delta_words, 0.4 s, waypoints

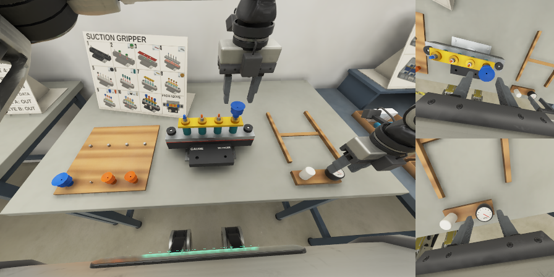R 390 367 178, 0 100 0, 100 0 5, 53. L 78 215 301, 0 100 0, 100 0 5, 51. Base. Head -3 52. Camera 425, 0 79 61, 100 0 0

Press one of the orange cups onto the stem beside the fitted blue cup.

R right 0 L left 123 down 21 near 55 ccw 2 close 3 B500500500 E500500
